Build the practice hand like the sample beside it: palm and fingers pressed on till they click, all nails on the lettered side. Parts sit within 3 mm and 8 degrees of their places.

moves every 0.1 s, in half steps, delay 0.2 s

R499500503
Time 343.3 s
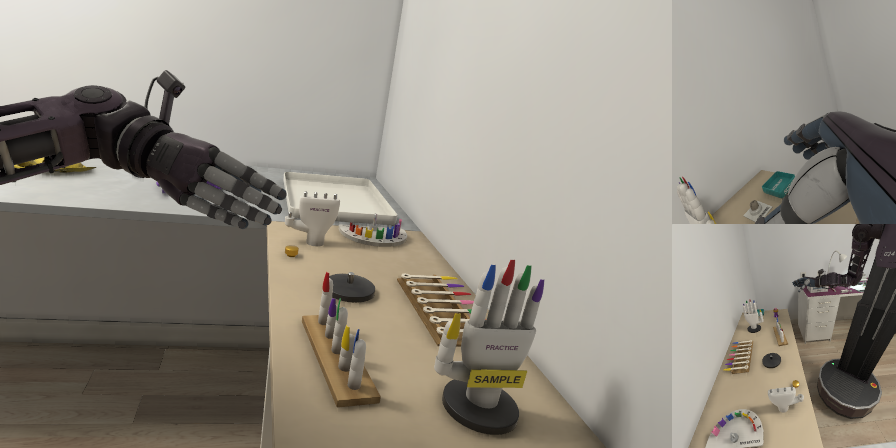C519 R485536374587544521533477409081t513490603i518589604m503590605r489590602l476588586e390534342

hold
Ri501500500r500491501l500498501
Rm501500500r500464495l502480506
Ri502500500m502500500r502447473l505455497
Rr502458456l506449473
Rr502481463l503469461
Rl501490471
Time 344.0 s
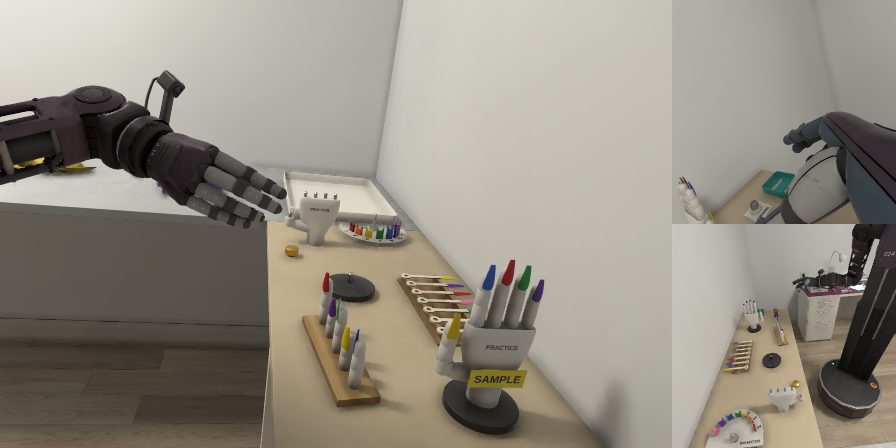C519 R485536374587544521533477409081t513490603i519589604m504590605r489552595l478564591e390534342

Rl500500487
Rr500500496l501500495
B501501504
Rr500500498 B502503514
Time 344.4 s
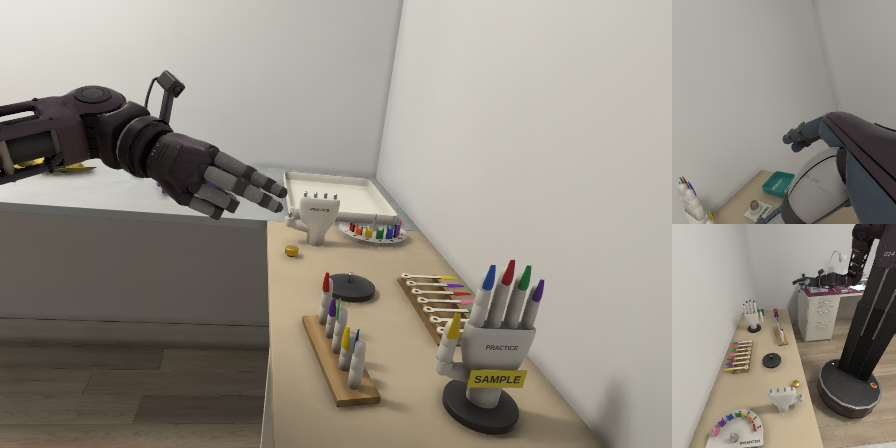C519 R485536374587544521533477409081t513489603i520589604m505590605r491533559l482532553e390534342

B504506527
Rr500501500 B506509541
B507511553
B508513562
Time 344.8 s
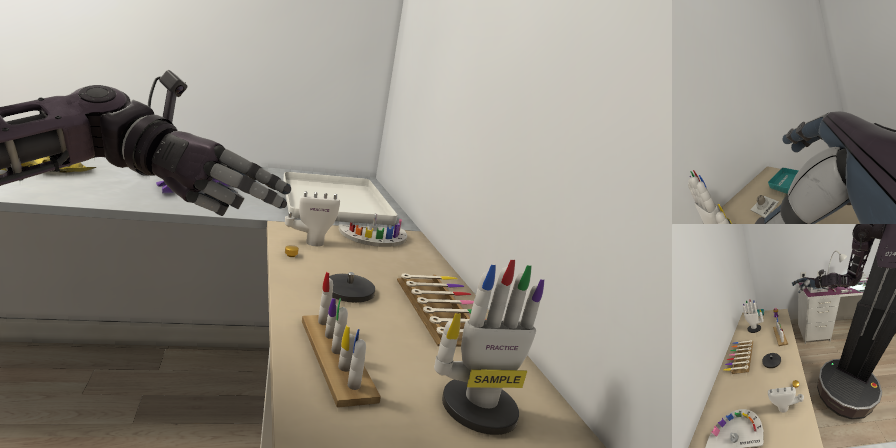C519 R486536380586544524537477410081t513489603i520589604m505590605r491533556l482532550e391534345

B510515570
B511516574
B510516575
B510517576
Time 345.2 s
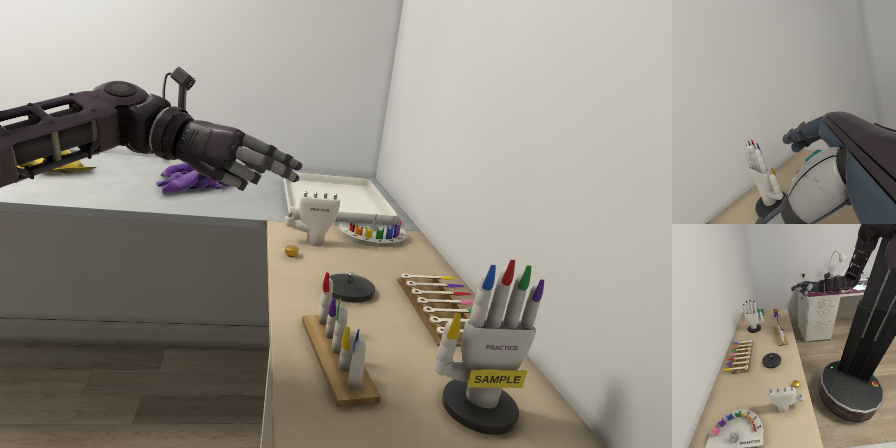C519 R484536408581544539552477418081t513489603i520589604m505590605r492534556l482532550e398534356

B510516573
B509514566
B508512558
B506510547
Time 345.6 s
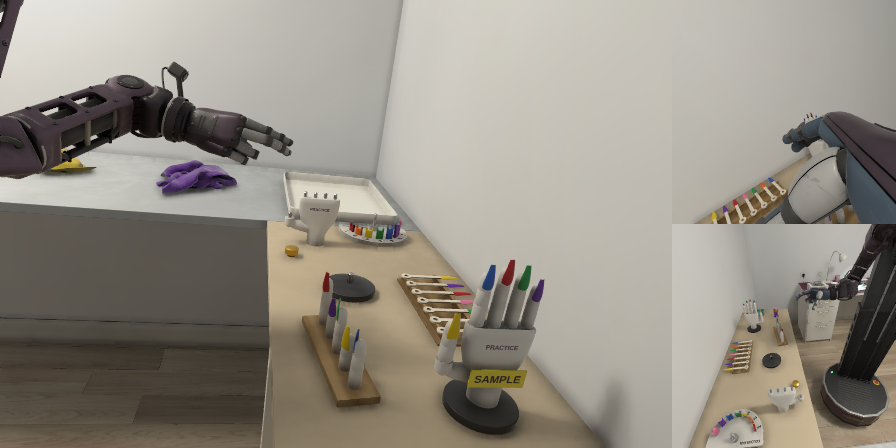C519 R476536442570544556569477431081t513489603i520589604m505590605r492534556l482532550e403534372

B505508536
B503505522
hold
hold
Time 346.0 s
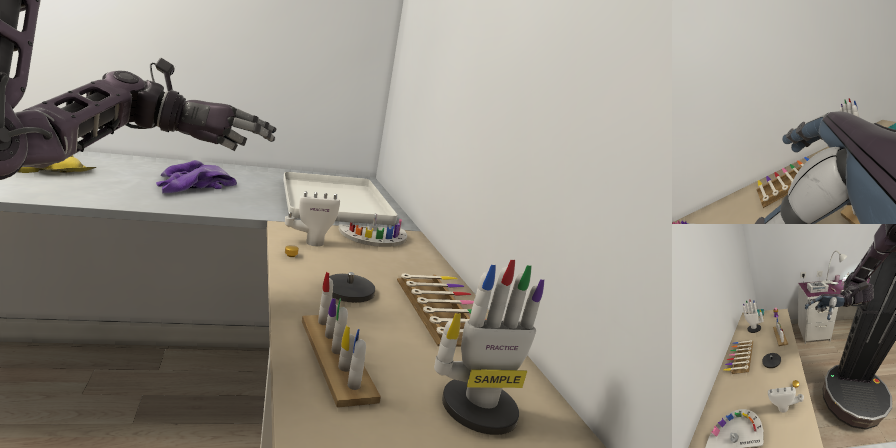C519 R466536463561544566578477442081t513489603i520589604m505590605r492534556l482532550e404534383

hold
hold
hold
hold
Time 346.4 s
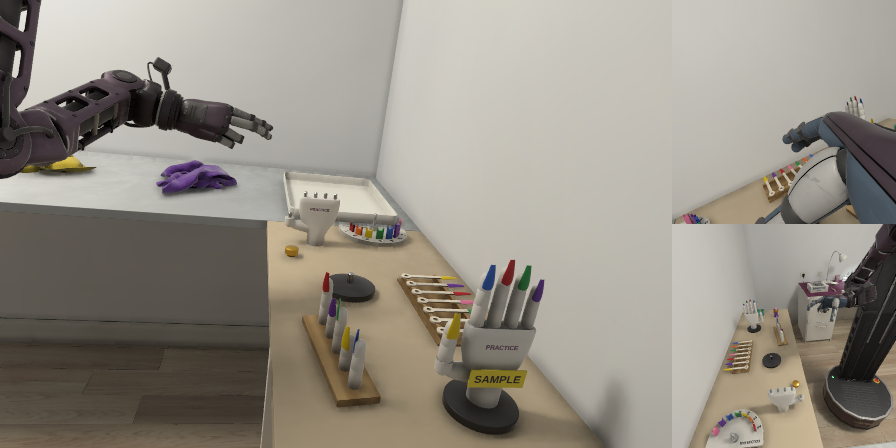C519 R465536464560544567579477443081t513489603i520589604m505590605r492534556l482532550e404534384

R499498506
R503494512501496494500
R508486528501490486500e511504510
R510478548500482477500e516508518
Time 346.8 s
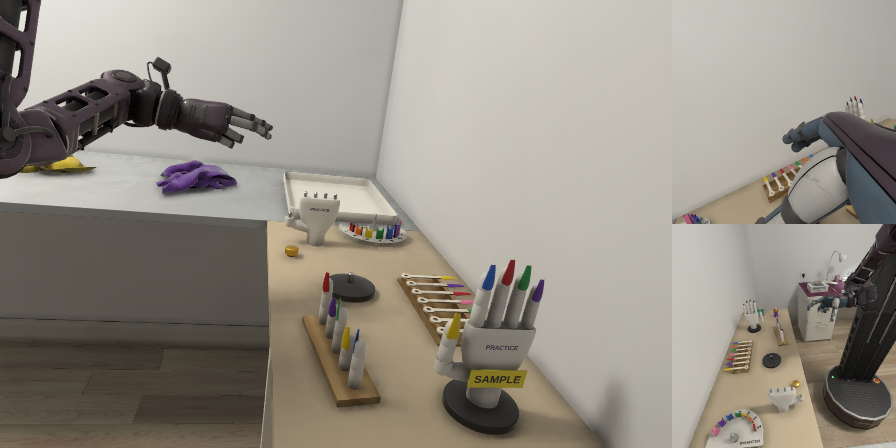C519 R465536464560544567579477443081t513489603i520589604m505590605r492534556l482532550e404534384

R512468565500474469500e525512525
R510460581498468462500e533514531
R506454595495462454500e538514540
R501454605491458447500e543512547
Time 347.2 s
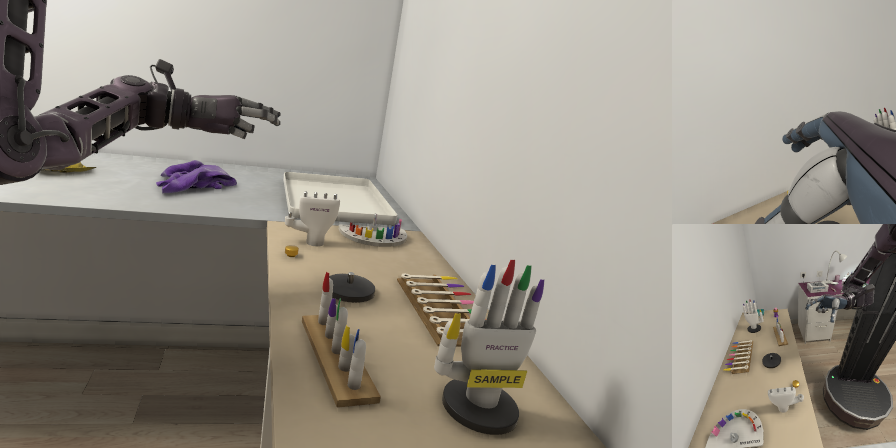C519 R467531473558535574581465453081t513489603i520589604m505590605r492534556l482532550e408535388

R494456616485452441500e550510554
R484466620478450438500e554508558
R482480619470450436500e556504562
R482496616462450434500e559498565
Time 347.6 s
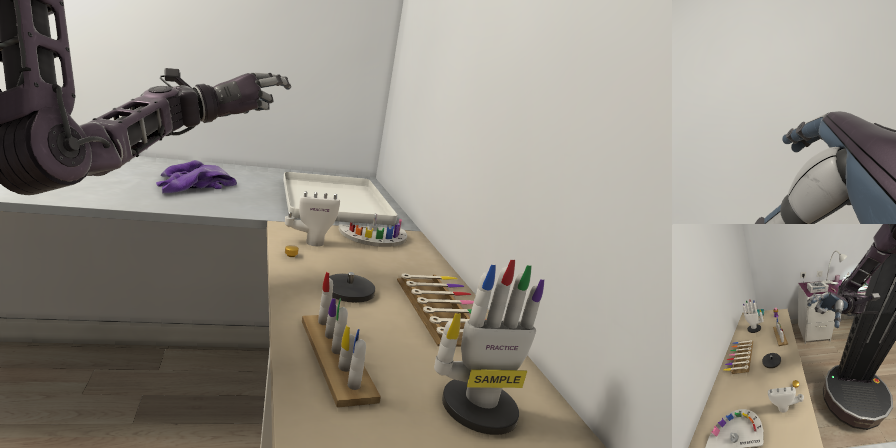C519 R468521495544522587572434480081t513489603i520589604m505590605r492534556l482532550e417538397

R490516610453452435500e560490567
R504534594446458439500e560484567
R522548578439464446500e560480564
R543556558435470451500e558474563
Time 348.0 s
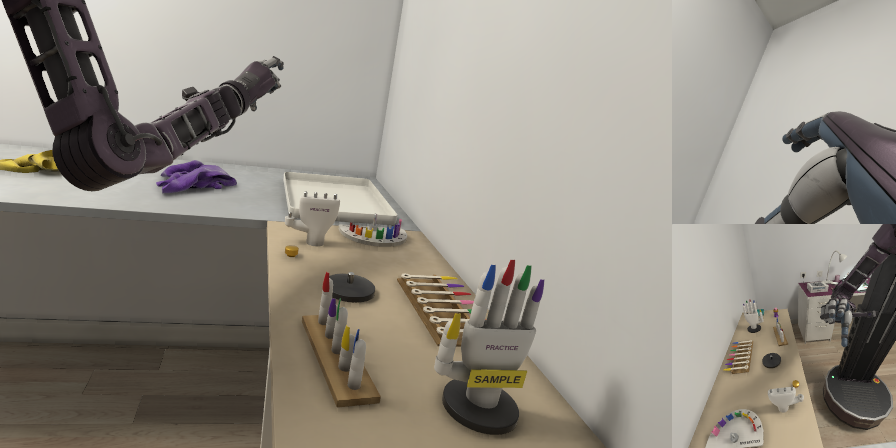C519 R465521519523531592535409522081t513489603i520589604m505590605r492534556l482532550e429538411

R561562535432480457500e553470559
R572556514431488465500e549468552
R581550495433494471500e544466548
R581540479438498479500e538466540
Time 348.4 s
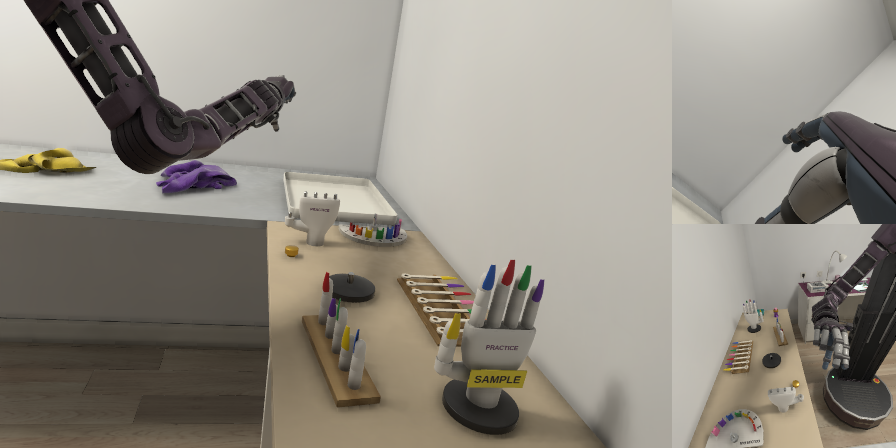C519 R473533532521563575495424565081t513489603i520589604m505590605r492534556l482532550e441533424

R574530468444502485500e534468533
R569520463450506488500e529470529
R557512463460506492500e524474523
R541506468469506495500e518478517
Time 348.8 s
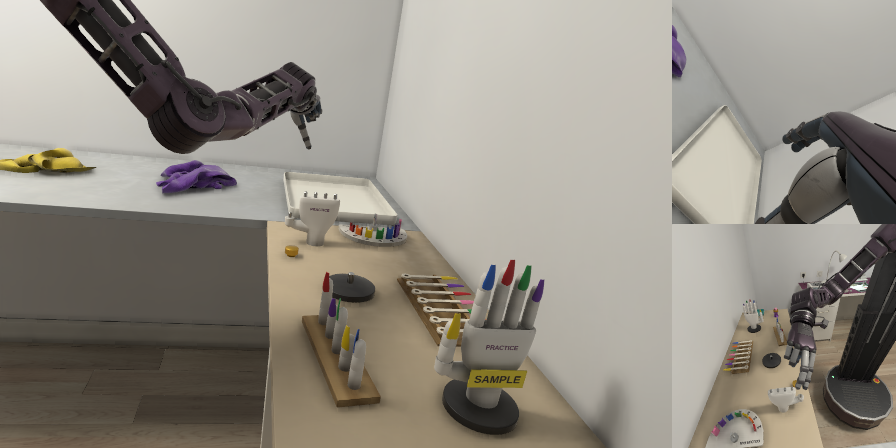C519 R491543527531585542484461591081t513489603i520589604m505590605r492534556l482532550e449527432

R525504475478504499500e512486512
R512500485488504500500
hold
R497498499499500498500
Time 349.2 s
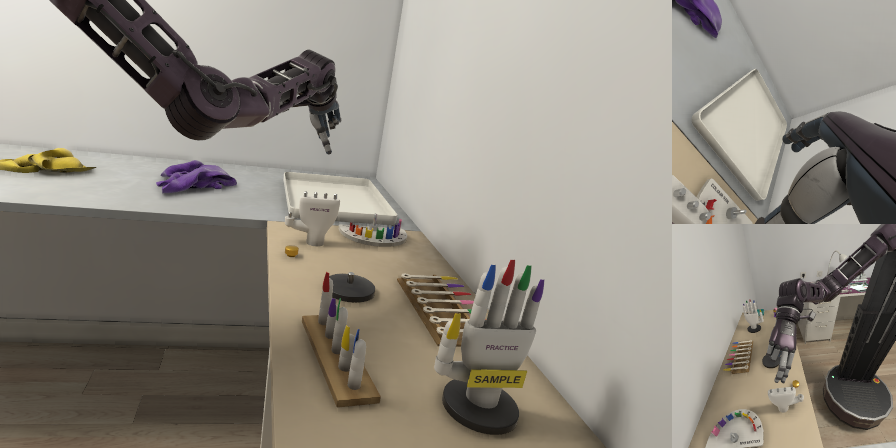C519 R500545520535592520486484598081t513489603i520589604m505590605r492534556l482532550e453522436

hold
hold
hold
hold
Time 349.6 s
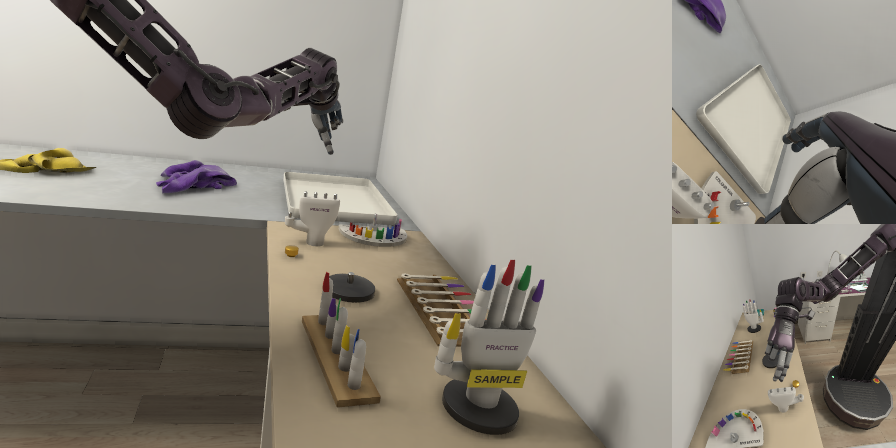C519 R501545519535592518487486598081t513489603i520589604m505590605r492534556l482532550e453522436

hold
R496498500
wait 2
R497516499t500502501i500498501m500498500
R496534500t500512501i500485501m500488500
R495550503t500511501i500486501m500488500
R495556503t500513500i500489500m500488500
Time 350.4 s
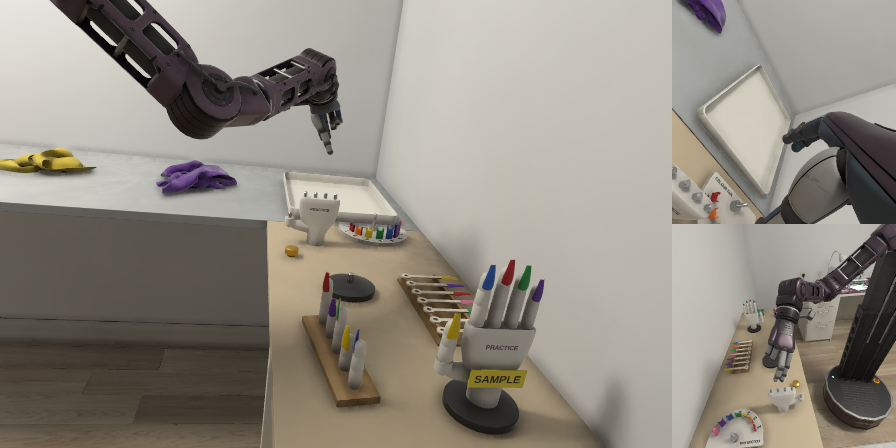C519 R501546519535592518487486598081t513490603i520589604m505589605r492534556l482532550e453522436

R497558502t500511500i500491500m500488500
R497554502t500506500i500496500m500495500
R497544502500498500500t500506500i500497500m500495500
R497532499t500507500m500497500r500500499
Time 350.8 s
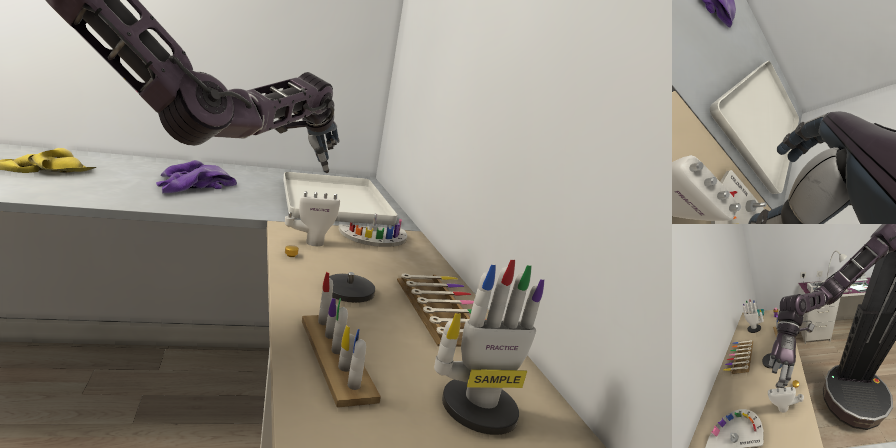C519 R500558519535592518487486598055t513505604i520572606m505573605r492534556l482532550e450525437

R497516499t501525496i499489499m500488498r500500498l500501498
R497506499t500509499i500495499m500495499r500500499l500500499
Rt500494500i500501499m500502500r500500501l500500501
Ri501505500r500500501l500500501
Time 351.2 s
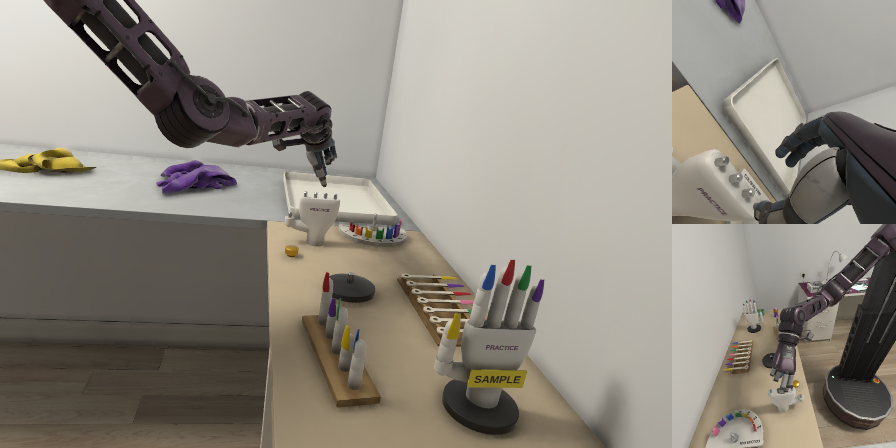C519 R500565520535592518486486598037t513517604i520567606m505566605r492534555l482533550e448526438

hold
R497500499
R497512499
R497526499
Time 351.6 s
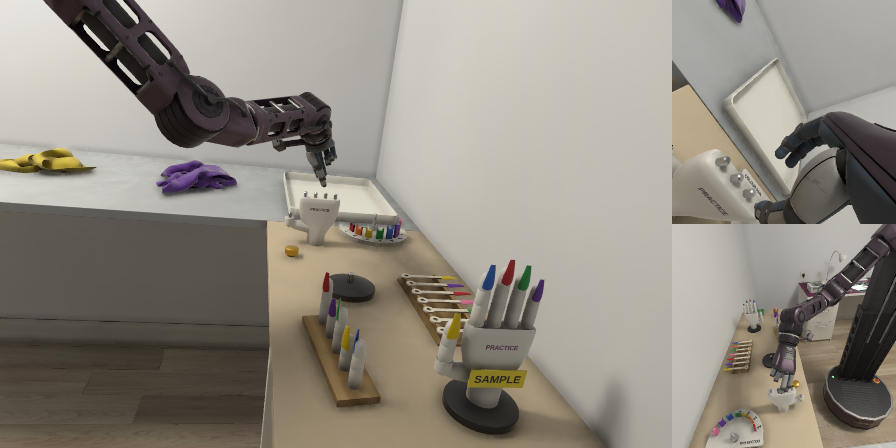C519 R500566520535592518486486598043t513513604i520567605m505568605r492534556l482533550e448526438

R498536501502502499500
R498542501
R497542499
R497538499
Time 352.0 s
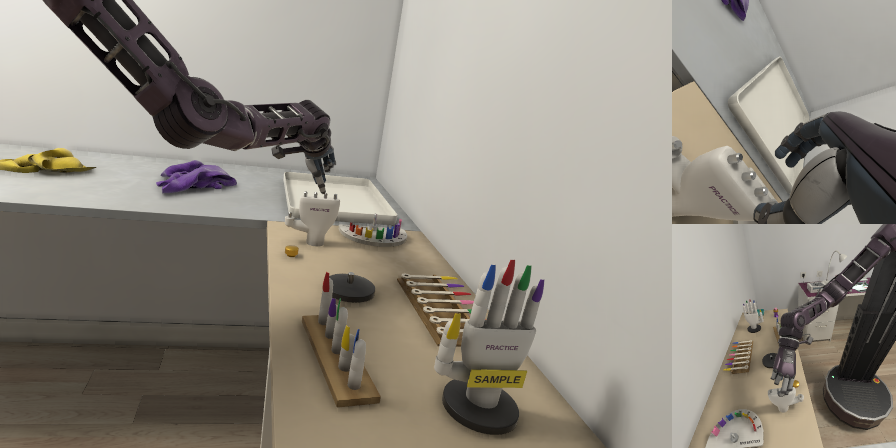C519 R500570520535592518486486598044t513512604i520567605m505568605r492534556l482533550e447527439

R497530499
R497522499
R497512499
hold
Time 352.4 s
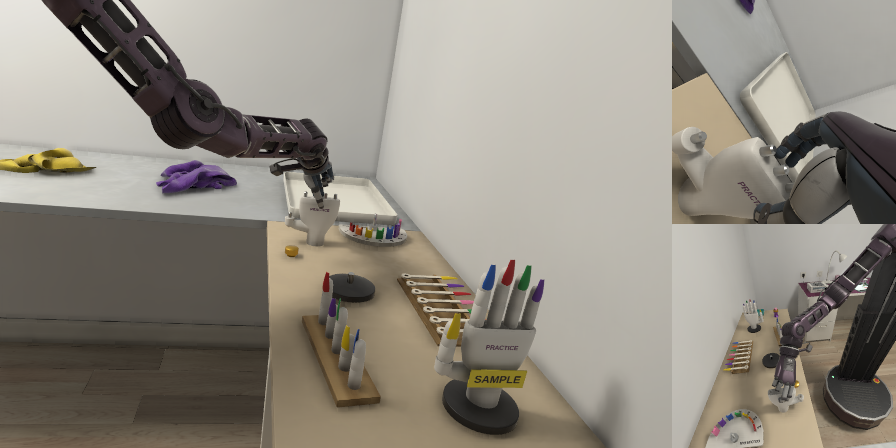C519 R500579520535592518487486598044t513511604i520567605m505568605r492534556l482533550e446528442

hold
hold
Rt500505500i500495500m500495500
hold
Rt500505500i500495500m500495500
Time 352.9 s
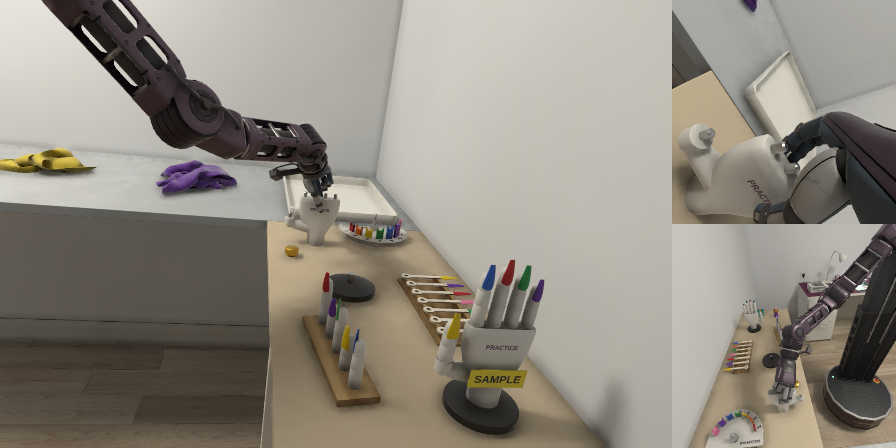C519 R500580520535592518487485598044t513512604i520567605m505568605r492534556l482533550e445528442

Rt500504500i500495500m500495500
Rt500504500i500496500m500496500
Ri500495500m500495500
Rt500503500i500496500m500496500
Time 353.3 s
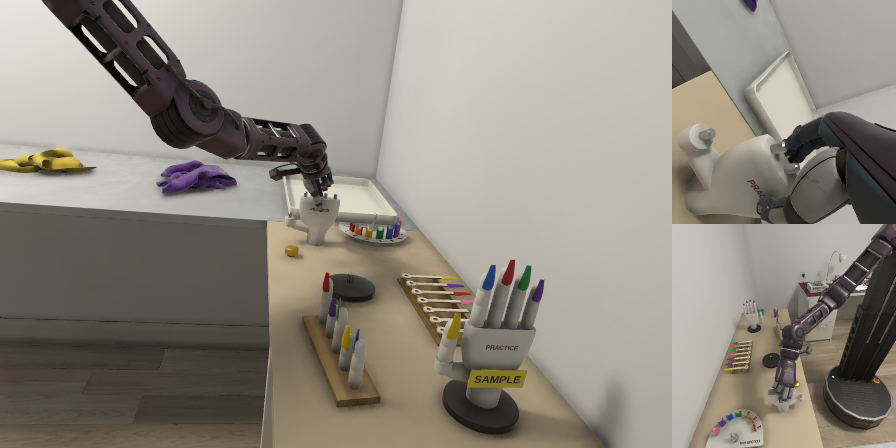C519 R500580520535592518487486598031t513517604i520560605m505561605r492534556l482533550e445528442

Rt500503500i500495500m500495500
Rt500502500i499499500m500499500
Rt500508498i499498499m500498499r500500499l500500499
Rt501514497i499495499m500495498r500500497l501500498
Rt501515496i499494498m500494497
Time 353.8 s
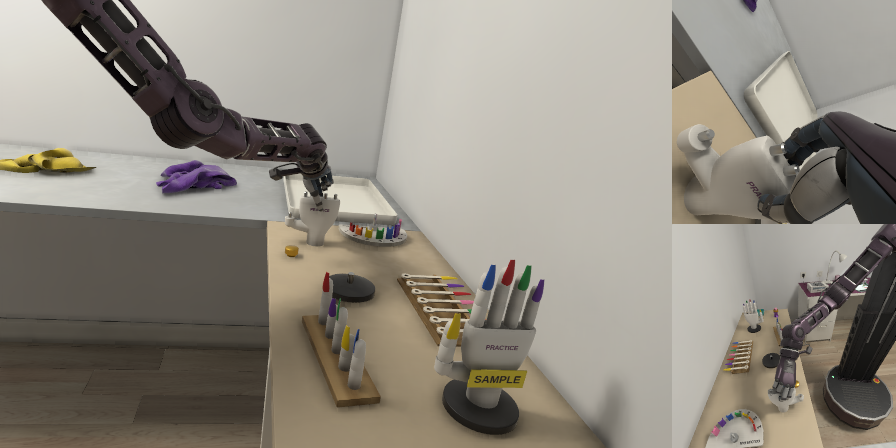C519 R500580520536592518487485598026t513519605i520557606m505557605r492534556l482533550e445528442

Ri499492498m500492497l501500498
Ri499491498r500500498l500500498
Rr500500498l500500498
Rt501514497r500500498l500500498
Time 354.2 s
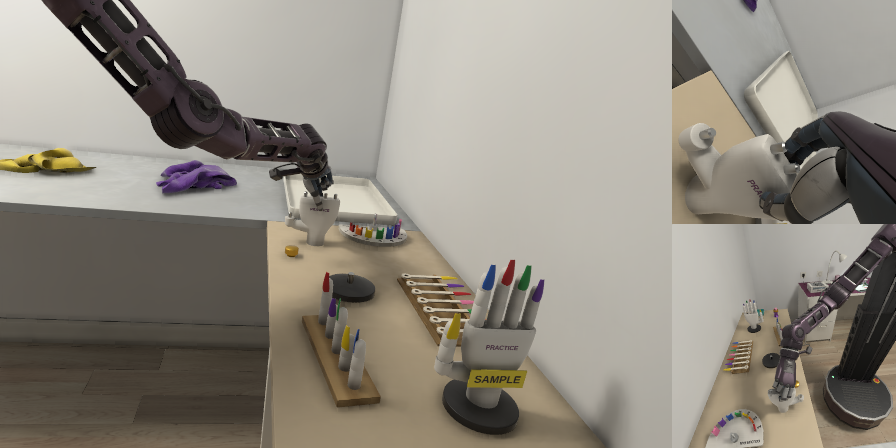C519 R500580520535592518487486598023t513521604i520557605m505557605r492534553l483533548e445528442

hold
R497492499t501515496i499493498r500500498l500501498
R497476499500502500500
R500464493500508500500
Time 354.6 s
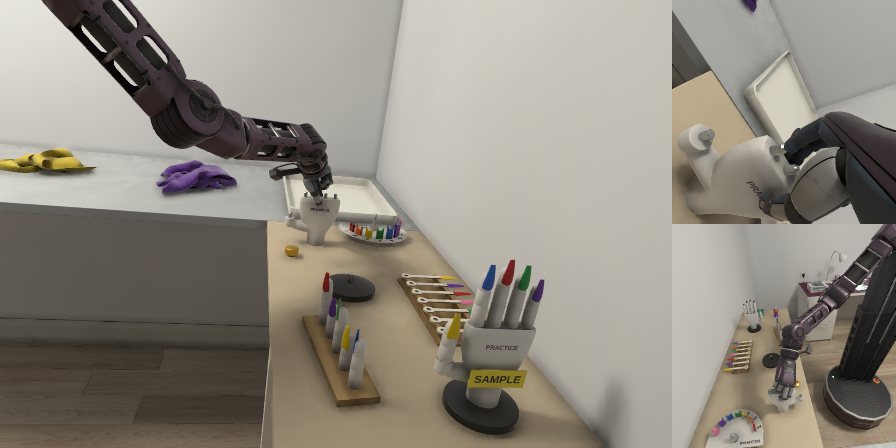C519 R500580520535592518487486598023t513521604i520556605m506557605r492534551l482533545e445528442

R504462483500516500500m499493498r500501498l500501499
R507462472500524500500e490512473
R509466461500530500500
R512474455499534498500
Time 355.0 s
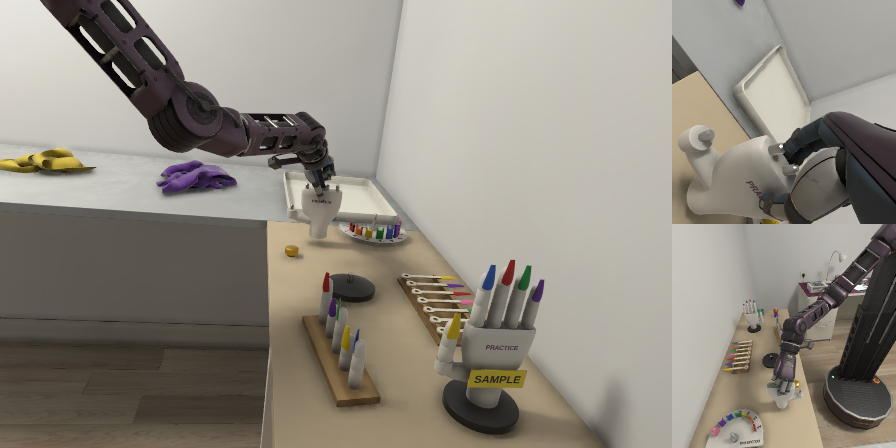C519 R501574518537592515495486599023t513521604i520556605m505557605r492534548l482534544e446529439

R514478454497536499500
R513482457498538501500
R513484457500538500500r500501499
R512488458499538498500
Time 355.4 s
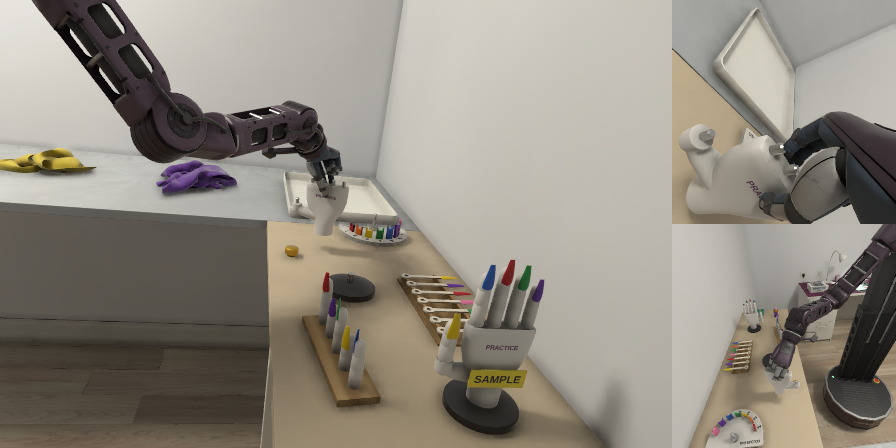C519 R504569508539592505519487597023t513521604i519556605m505556605r492535548l482535543e441533433

R513488459497538499500
R513488459498538501500
R513488459500538500500
R514490461500538500500
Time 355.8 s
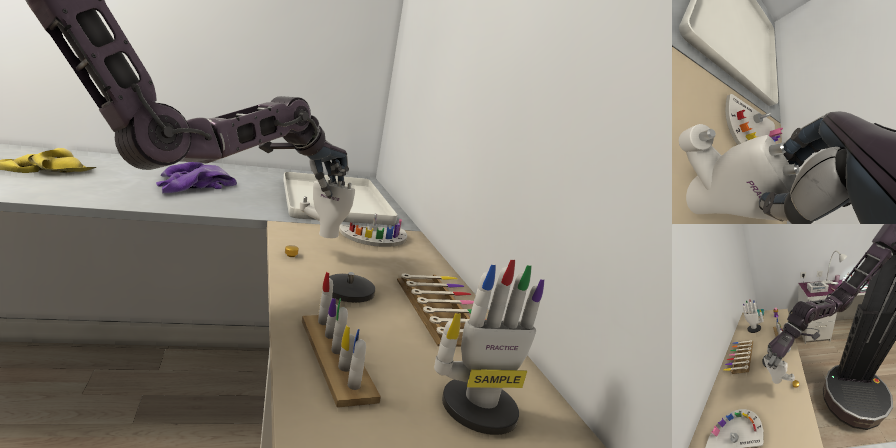C519 R507566499539592493545487588023t513521604i519556605m505556605r492535547l482535543e436536432

R514490461499538498500
R514490461497538499500
R513492459498538501500
R513492459498538501500
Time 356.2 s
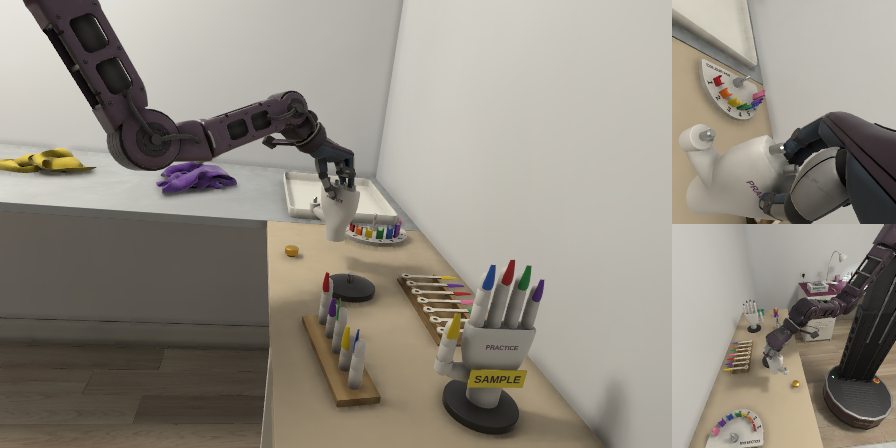C519 R510564490535592483568487573023t513521604i519556605m505556605r492535547l482535543e432539435

R514492458498538501500
R514492458500538500500
R515494456500538500500
R516496453498538501500
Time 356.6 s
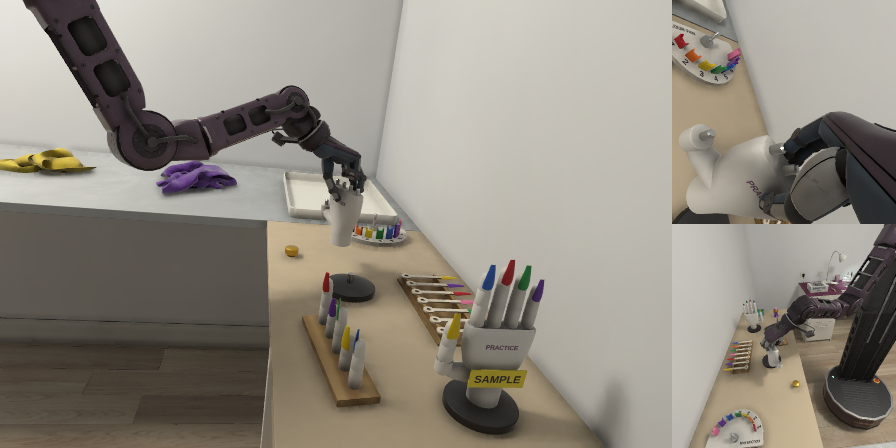C519 R513563480528592474585489551023t513521604i519556605m505556605r492535547l482535543e430539439

R516496450497536499500
R516500453499532498500
R515506456500528500500
R512514467498522501500
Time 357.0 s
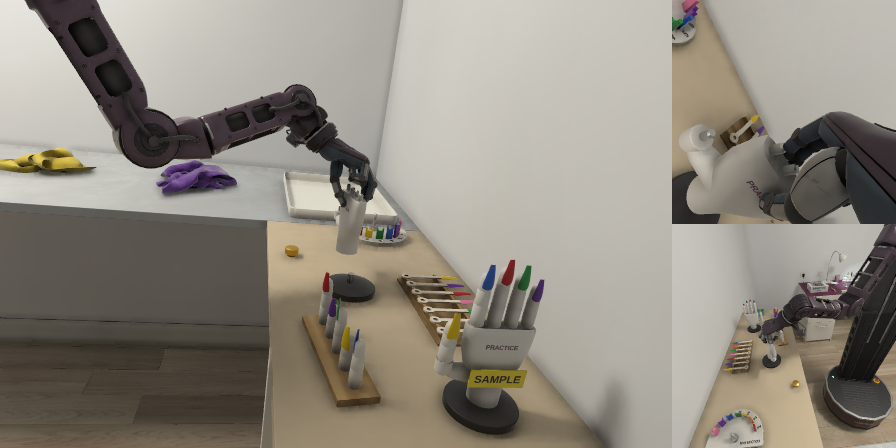C519 R516563470520592467596489527023t513521604i519556605m505556605r492535547l482535543e430538442

R506520480498516501500
R501518490500510500500
R498510497
hold
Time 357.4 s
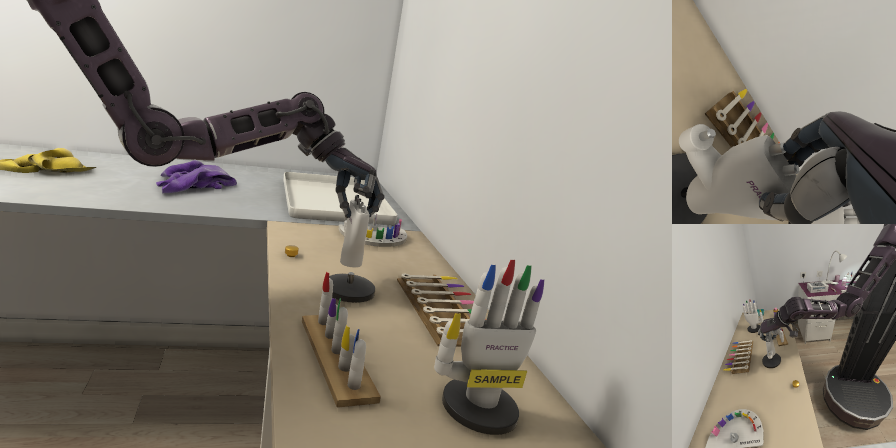C519 R519566464514592464599490512023t513521604i519556605m505556605r492535547l482535543e431538443

hold
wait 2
R498500501501498497500
R501502502501496497500
R501502502501496497500
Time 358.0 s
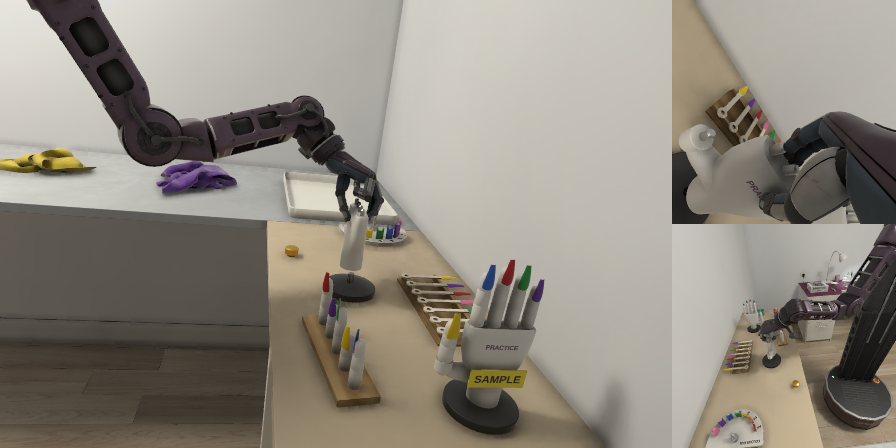C519 R519567464514592464599490512023t513521604i519556605m505556605r492535547l482535543e431538443

R500504500
R497508499
R497510499
R497510499
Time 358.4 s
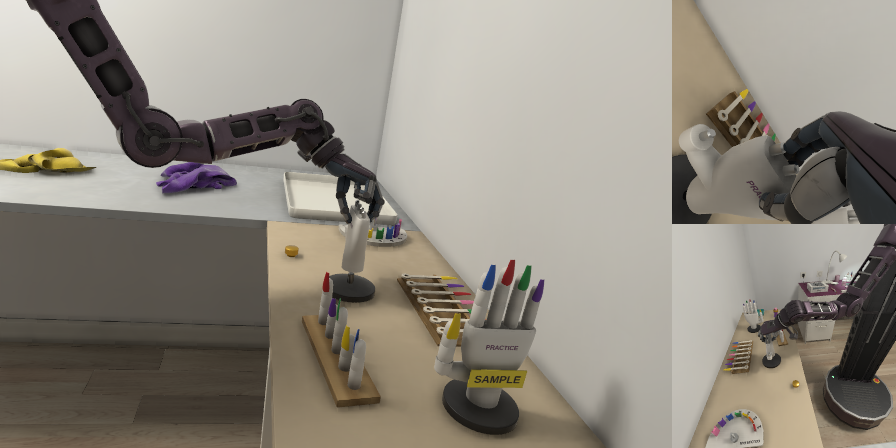C519 R519569464516592465598488514023t513521604i519556605m505556605r492535547l482535543e431538442

R498510501
R498508501
R498508501
R499508498
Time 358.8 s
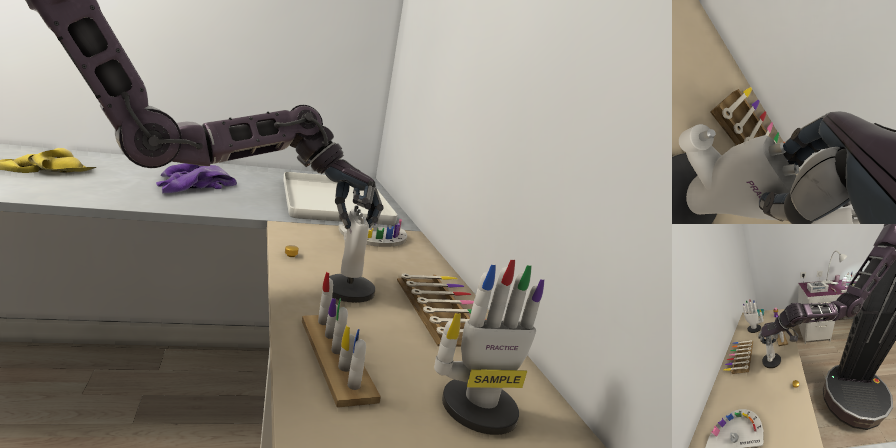C519 R519571464516592465598488514023t513521604i519556605m505556605r492535547l482535543e430538442

R497508499
R497508499
R497510499t500515496i500493498r499501500l500500499
R498508501
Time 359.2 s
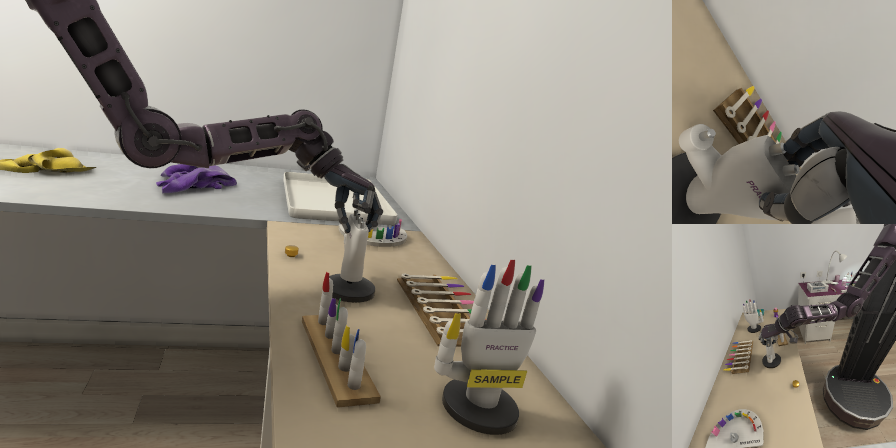C519 R519573464516592465598488514023t513521604i519556605m505556605r492535547l482535543e430538442

R498506501
hold
hold
R497498499
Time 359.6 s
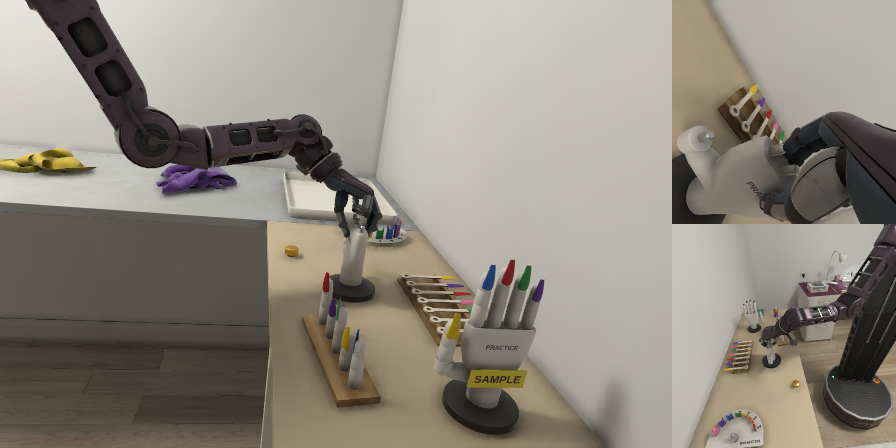C519 R519575464516592465598488514023t512521604i520556605m505557605r491536547l481535542e430538442

hold
R497500499t502522493i499490497m500490496l500500501
R498504501500502500500t503529488i498486495m500486494
R498508501500504500500t503530488i498485495
R498510501t503530488i498485495m499485494
R497512499t504530488m499484494l501500500
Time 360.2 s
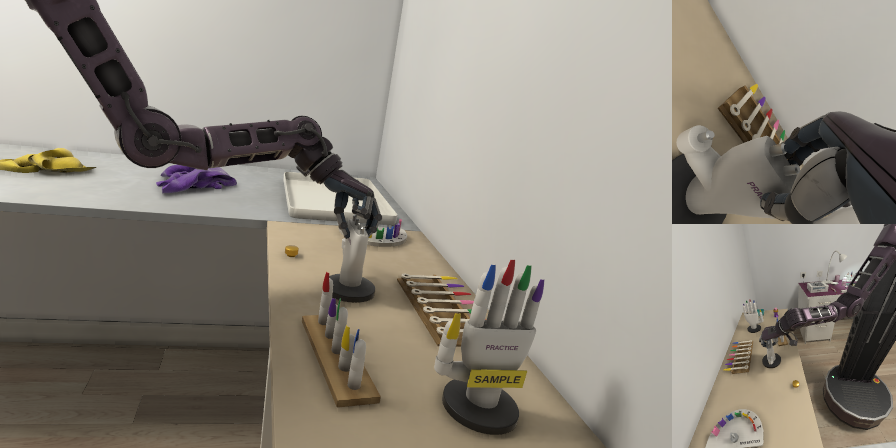C519 R519576464516592464598488513022t512522604i520556605m506556605r491536547l481535543e430538442

R497516499i497485495
R497520499
R497524499
R497528499
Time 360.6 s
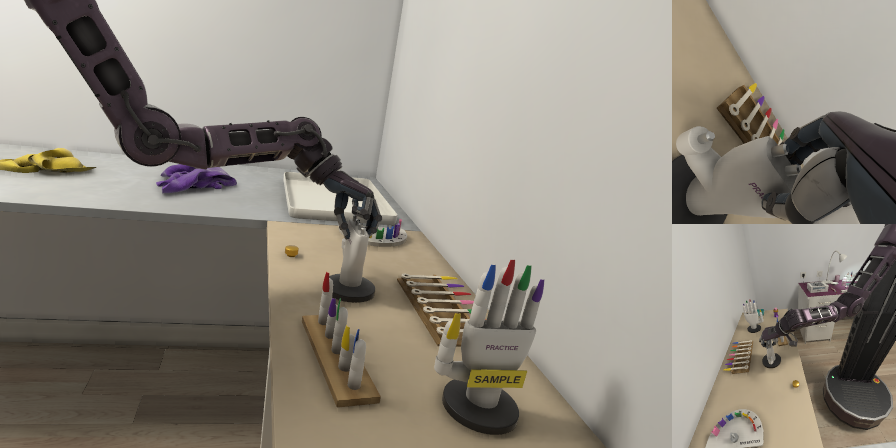C519 R519576464516592464598487512022t511522604i520556605m505557605r491536547l482535543e431538443

R497530499
R497534499
R497536499
R497538499
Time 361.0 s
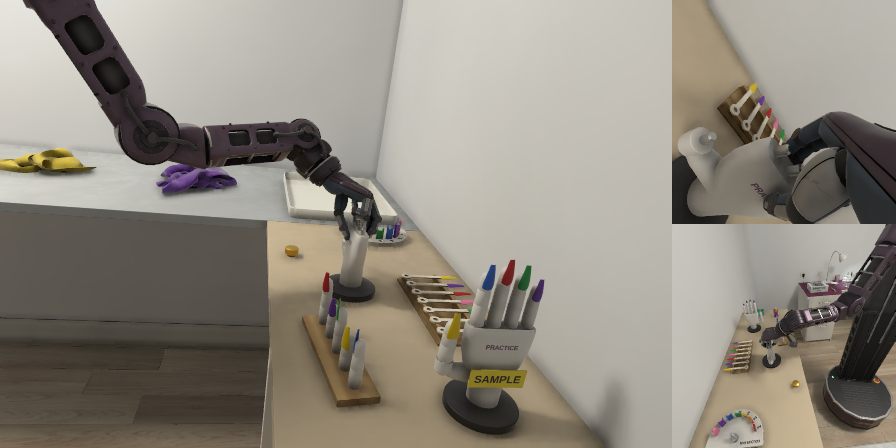C519 R519577464517592465598486512022t509522604i519556605m505557605r491536547l482535543e431538443

hold
R499532498
R498526497
R498520497
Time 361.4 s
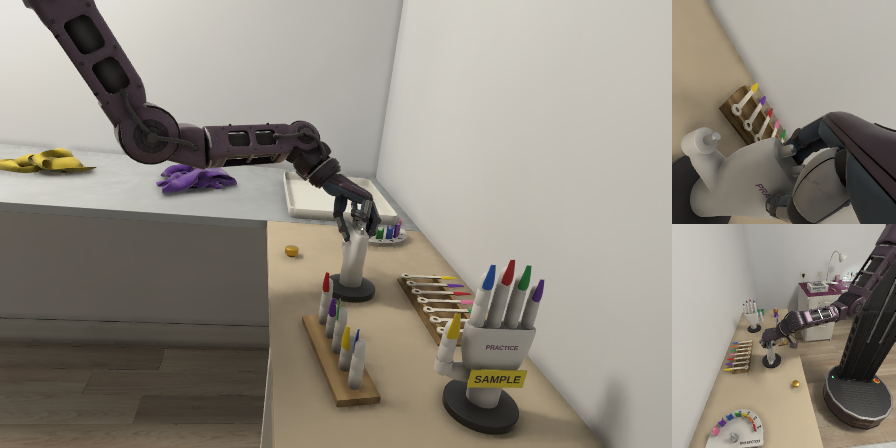C519 R519578464517592464598486512022t507522603i519556605m505557605r491536547l482535543e431538443

R498514497
R498510497
R499504498
R499500498
